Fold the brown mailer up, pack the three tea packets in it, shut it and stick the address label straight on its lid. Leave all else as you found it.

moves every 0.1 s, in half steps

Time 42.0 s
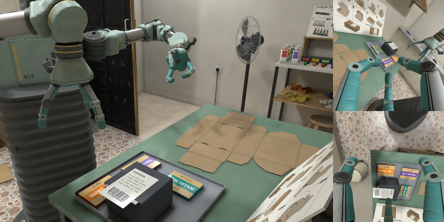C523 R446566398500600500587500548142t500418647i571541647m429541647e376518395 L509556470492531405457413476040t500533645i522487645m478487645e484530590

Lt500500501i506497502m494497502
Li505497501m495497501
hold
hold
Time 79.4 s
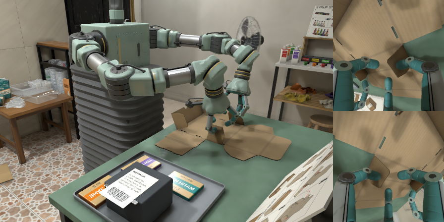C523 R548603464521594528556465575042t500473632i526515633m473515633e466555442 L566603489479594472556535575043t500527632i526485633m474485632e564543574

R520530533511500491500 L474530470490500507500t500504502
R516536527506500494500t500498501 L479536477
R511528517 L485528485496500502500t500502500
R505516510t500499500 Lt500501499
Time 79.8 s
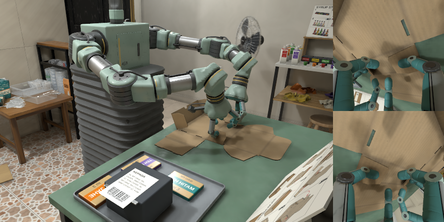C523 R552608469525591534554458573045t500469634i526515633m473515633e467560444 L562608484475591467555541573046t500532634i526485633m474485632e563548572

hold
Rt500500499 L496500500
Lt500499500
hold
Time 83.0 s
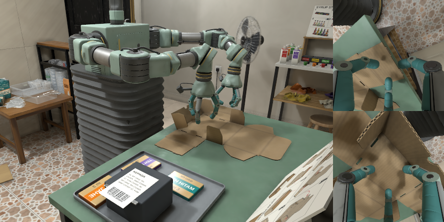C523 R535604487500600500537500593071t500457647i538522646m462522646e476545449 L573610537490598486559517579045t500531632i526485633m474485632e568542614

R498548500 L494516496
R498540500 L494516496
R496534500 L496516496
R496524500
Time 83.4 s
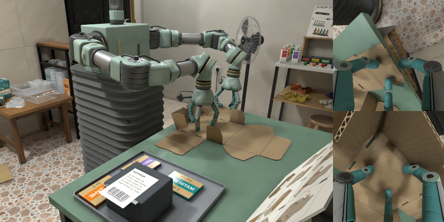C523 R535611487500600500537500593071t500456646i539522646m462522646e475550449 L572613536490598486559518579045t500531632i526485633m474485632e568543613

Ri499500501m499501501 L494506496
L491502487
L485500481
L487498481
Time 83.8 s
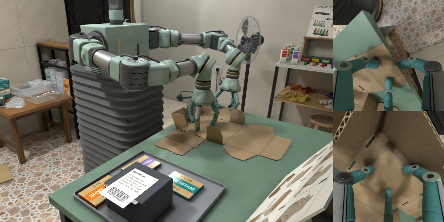C523 R535611487500600500537500593071t500456646i539522646m462521646e475551449 L571614535490598486559518579045t500531632i526485633m474485632e568544612

Rt500500501i499500502 L489496487
L493490492i499500500m501500500
Rm499502502 L495484492t500496499i496502498m504502498
Ri498501502 L495478492t500494498i493504497m507504497
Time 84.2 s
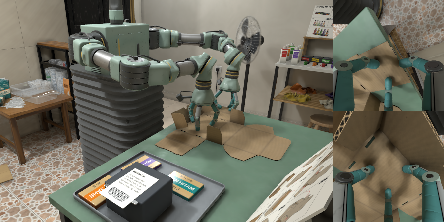C523 R535611487500600500537500593071t500456647i539521646m463521646e475551449 L570614534490599486559517579047t500534633i526485632m474485632e568544611

Rm498502502 L493474492t500496499i501499500m499499500
Rt500501500m498503501 L491470491t500496499
L489466487t500495499
Ri498502501 L487464485t500494498i502499501m498499501
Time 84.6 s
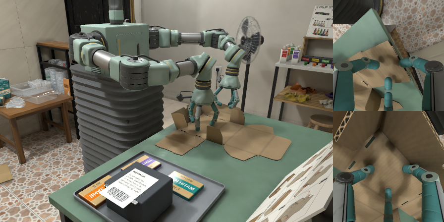C523 R535611487500600501537499593071t500456647i539521647m463521647e475551449 L570610534490599486559517579046t500534634i525485632m475485632e568541610

L485462483t500493498
Rt500501500m497504501 L483464479t500492497
L485466481498500502500t500491497
L498472500492500507500t500491497
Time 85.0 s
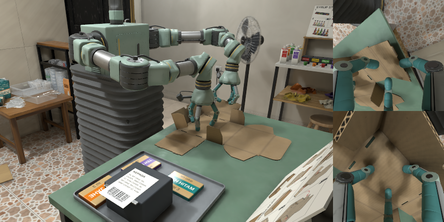C523 R535611487500600501537499593071t500456647i538522647m463521646e475551449 L569604532490599486559517579047t500533633i526485632m474485632e568538609

Ri498502501 L515480521483500513500t500491497
Rt500501500m497504501 L526504536477500517500
L528524540477500519500
L518544527481500515500t500499500
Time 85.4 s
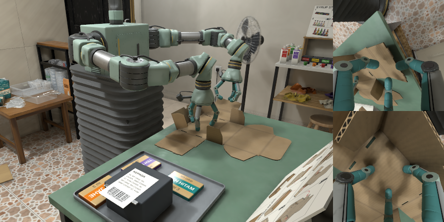C523 R535611487500600501537499593071t500457646i538522646m463522646e475551449 L571604535483596477557529577041t500525630i526485632m474485632e567541617

L507550510487500511500t500503501
Rm496504501 L489540487492500505500t500505502
Ri497501501 L476518466494500504500
L467480456t500503501
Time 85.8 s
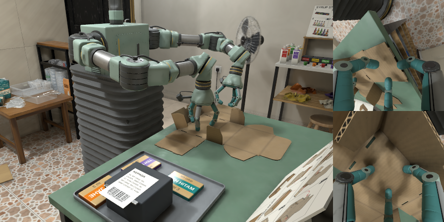C523 R535611487500600501537499593071t500456646i538522646m462522646e475551449 L571610535478593471555536575044t500529632i526485632m474485632e567547619

L465446454
L465422452
L465414454498500502500
Rt500500501 L461414449
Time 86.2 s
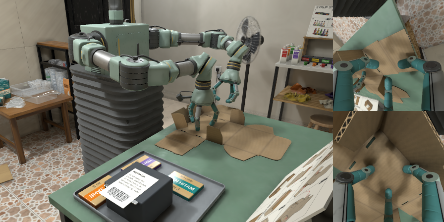C523 R535611487500600501537499593071t500456646i538522646m462522646e475551449 L566601527478593470555538574045t500530632i526485632m474485632e568543614

L459418445496500504500
Rm495504501 L454426439496500504500e503456450
Rt500499500e498524504 L450436433494500506500
R496522500 L444448426492500505500
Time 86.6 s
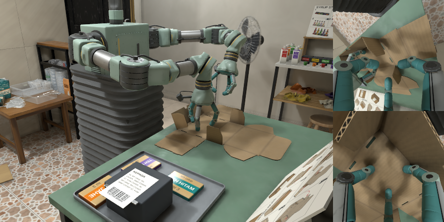C523 R535611487500600500537500593071t500457647i538522646m462522646e475551449 L559589519476592468555540574045t500530632i526485632m474485632e568536607

L443458422492500505500
L441470420492500505500
L443480422492500505500
Rm495505501 L457490443
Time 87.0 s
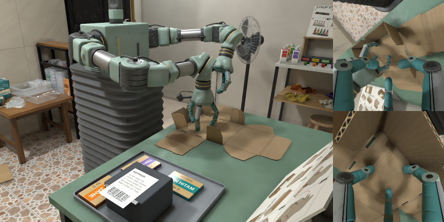C523 R535611487500600501537499593071t500456646i538522646m462522646e475552449 L551584508474590464553544572045t500530632i526485632m474485632e568533598

L474496466496500504500
hold
hold
hold
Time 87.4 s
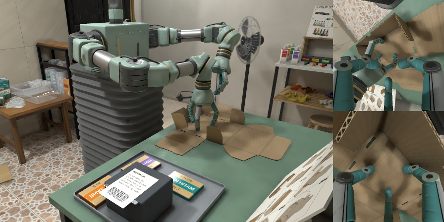C523 R535611487500600501537499593071t500456646i538522646m462522646e475552449 L547583502472588462553547571045t500530632i526485632m474485632e568534594

hold
Ri497500501m494505501
hold
Rt500498501i497500502
L500500498
hold
Rm495504501
L500498500
Rm496504501 L500498500
Ri497500501
Rt500499500m496503501 L504498504
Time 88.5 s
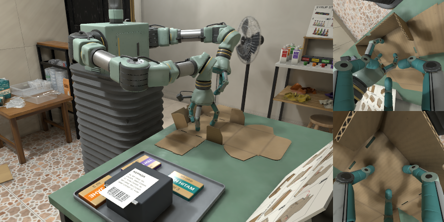C523 R535610487500600501537499593072t500456647i538522647m461523647e475551450 L547583502472588462553547571045t500530632i526485632m474485632e568534594

Rm497503501 L524502530
L546504561502500498500
L565508586
Ri497501500 L574512599
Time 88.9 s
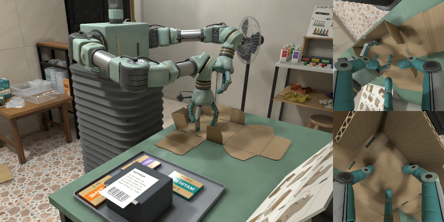C523 R535611487500600501537499593072t500456647i538522647m461523647e475552449 L553584509472589463553546571045t500530632i526485632m474485632e568535601

L574526599502500498500
Rm498502501 L570542597
L567556590
L563566586
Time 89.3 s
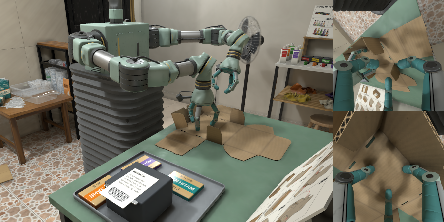C523 R535611487501600501537499593073t500456646i538522646m461523647e475552449 L563588523473589463553546571045t500530632i526485632m474485632e568539615

L557576578
L548584565
Rm499502501 L533584546e492536528
Ri496501501 L518580527e495538510
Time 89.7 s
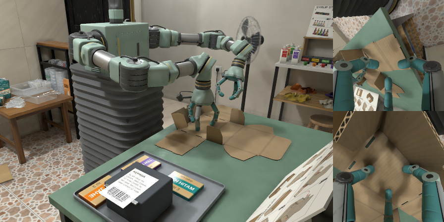C523 R535611487501600501537499593073t500456646i538522646m461523646e475552449 L572600534473589463553546571045t500530632i526485632m474485632e566546623

L507576512e496534504
Rm499501501 L502570504
L498550498
L496530496
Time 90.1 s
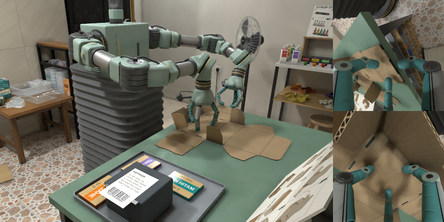C523 R535611487501600501537499593073t500456646i538522646m461523646e475552449 L573613537473589463553545571045t500530632i526485632m474485632e565551624

Rm500501501 L491512489
L489502483
L489498485
Ri496502502 L491496489
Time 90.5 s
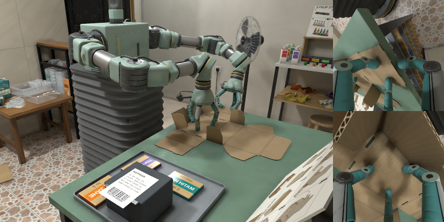C523 R535611487501600501537499593073t500456646i538522646m461523646e475552449 L572615535473589464553545571045t500530632i526485632m474485632e565552622

L494492494
L496486496
Rm501500501 L498482496
L496478496
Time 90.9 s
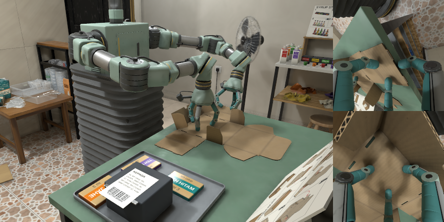C523 R535611487500600501537499593072t500456647i538522647m461522647e475552449 L572614535473589463553545571045t500531633i526485632m474485632e566551622

L496478494502500498500t500499500
Rt500500501 L494478494506500496500
Ri496503501 L493476492508500495500
Rt500501500m502500501 L493476490t500498499
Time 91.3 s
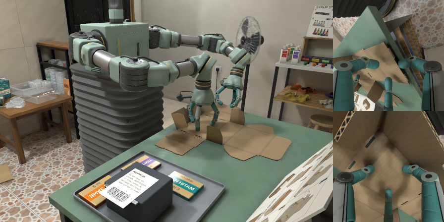C523 R535610487500600501537499593072t500456647i538522647m461522647e475552449 L571610534475590465554543572046t500532633i526485632m474485632e566549621

L495480492
hold
Lt500498500
hold
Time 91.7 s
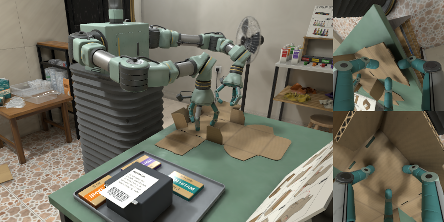C523 R535610487501600501537499593072t500456647i538522647m461523647e475552449 L571608533476591467554541573045t500530632i526485632m474485632e566547620

Lt500499500
Ri496503500
Rm503499500 L498500498
L494500494502500498500
L491500487504500498500t500501500
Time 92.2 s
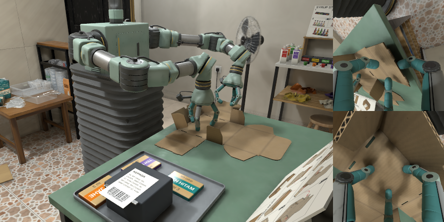C523 R535611487501600501537499593072t500456646i538522646m461523647e475552449 L570608533476591467554541573044t500530633i526485632m474485632e566547620

L487498483506500496500
Ri495503501 L483492479506500496500
L480470473
L476444468
